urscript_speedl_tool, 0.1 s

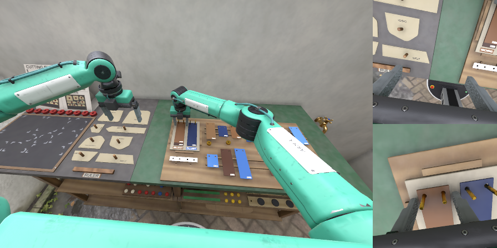R -32 592 567, 0 100 0, 100 0 -6, 60. L -249 377 392, 0 100 0, 100 0 -7, 110. Base. Camera 1450, 0 72 69, 100 0 0

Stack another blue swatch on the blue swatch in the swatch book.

speedl(in_tool([0.002, 0.000, -0.083, 0.00, 0.00, 0.00]), a=5) # right
rq_move(115) # right
speedl(in_tool([0.000, 0.000, 0.000, 0.00, 0.00, 0.00]), a=5) # left
rq_move(0) # left
set_base([0.000, 0.000, 0.00])
